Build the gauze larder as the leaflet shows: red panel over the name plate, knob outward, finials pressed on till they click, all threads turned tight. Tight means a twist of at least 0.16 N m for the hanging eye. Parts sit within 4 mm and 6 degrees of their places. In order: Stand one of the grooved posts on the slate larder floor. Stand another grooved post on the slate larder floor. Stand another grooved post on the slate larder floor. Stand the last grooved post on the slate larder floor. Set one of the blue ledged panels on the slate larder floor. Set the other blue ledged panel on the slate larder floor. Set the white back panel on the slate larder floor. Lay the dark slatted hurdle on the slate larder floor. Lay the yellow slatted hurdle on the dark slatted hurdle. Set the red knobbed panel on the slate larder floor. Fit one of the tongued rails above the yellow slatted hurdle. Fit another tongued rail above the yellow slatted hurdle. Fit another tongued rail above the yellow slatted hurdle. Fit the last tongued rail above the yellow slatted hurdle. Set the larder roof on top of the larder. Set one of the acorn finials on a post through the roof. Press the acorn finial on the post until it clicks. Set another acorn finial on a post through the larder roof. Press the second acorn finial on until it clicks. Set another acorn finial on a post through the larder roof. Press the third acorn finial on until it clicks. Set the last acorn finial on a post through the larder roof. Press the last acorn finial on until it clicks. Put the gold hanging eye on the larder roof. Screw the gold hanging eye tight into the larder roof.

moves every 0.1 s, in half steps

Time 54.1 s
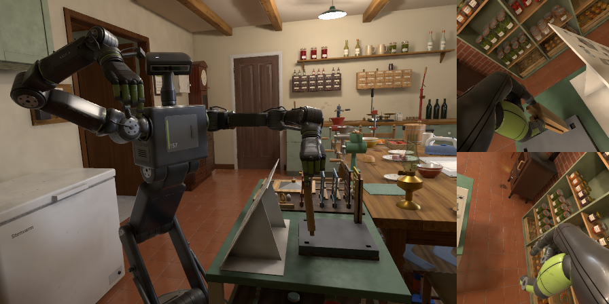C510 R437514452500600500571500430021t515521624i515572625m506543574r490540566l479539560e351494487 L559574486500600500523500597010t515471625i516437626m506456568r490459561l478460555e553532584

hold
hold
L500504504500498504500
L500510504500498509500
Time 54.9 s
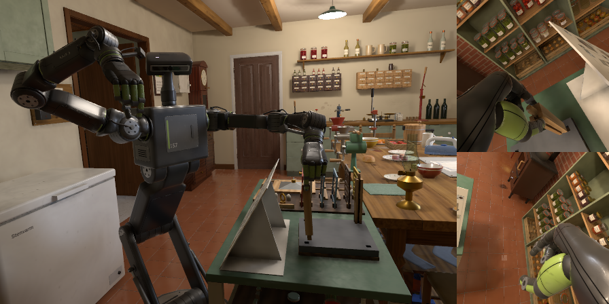C510 R437514452500600500571500430021t515521624i515572625m506543574r490540566l479539560e351494487 L559578486492600499521502598010t515471625i516437626m506456568r490459561l478460555e553535583

L500508504499498502500
L501506503
L501504503499500502500
hold
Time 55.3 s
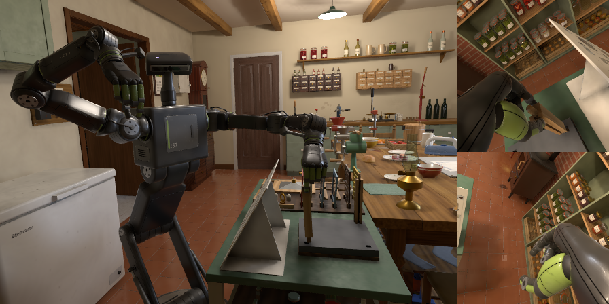C510 R437514452500600500571500430021t515521624i515572625m506543574r490540566l479539560e351494487 L559580486491600499520503598010t515471625i516437626m506456568r490459561l478460555e553536584

hold
hold
L497496505
L495494504
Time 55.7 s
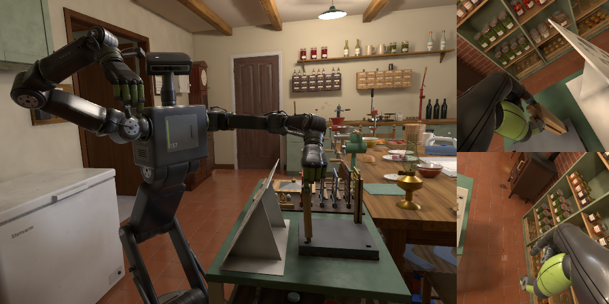C510 R437514452500600500571500430021t515521624i515572625m506543574r490540566l479539560e351494487 L559579487491600499520503598010t515471625i516437626m506456568r490459561l478460555e553536584

L495496504
hold
L498498504
L496496503
